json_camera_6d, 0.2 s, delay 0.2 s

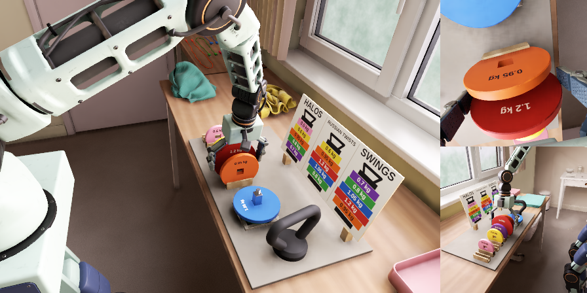R 45 52 942, -9 68 73, -95 17 -27, 138. Base. Camera 1421, 2 -80 -59
{"arm": {"position": [0.045, 0.052, 0.942], "rotation": [0.308, 0.712, -0.631, -0.947, 0.168, -0.273], "gripper": 0.138}, "base": [0.000, 0.000, 0.000]}

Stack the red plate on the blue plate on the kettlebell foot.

{"arm": {"position": [0.045, 0.052, 0.942], "rotation": [0.308, 0.712, -0.631, -0.947, 0.168, -0.273], "gripper": 0.121}, "base": [0.000, 0.000, 0.000]}
